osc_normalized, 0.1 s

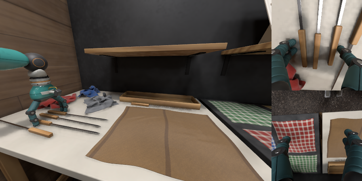R 355 -301 204, 0 0 -100, 1 100 0, 126, tips 0 -75 146, 12 74 147, -12 74 147. L 472 491 16, 1 1 -100, -100 1 -1, 99, tips 0 59 145, 12 -57 147, -12 -57 147. Base. Head 13 17. Camera 199 21 248, 93 22 -29, 23 -97 0

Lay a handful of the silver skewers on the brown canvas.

[0.000, 0.000, 0.000, 0.000, 0.000, 0.000, -1.00, 0.000, 0.000, 0.000, 0.000, 0.000, 0.000, 0.000, 0.000, 0.000, 0.000, 0.000, 0.000, 0.000, 0.000, 0.000, -0.53, 0.000, -0.018, -0.004, 0.000, 0.007, -0.006, 0.000, 0.008, -0.006, 0.000, 0.000, 0.000, 0.000, 0.000]
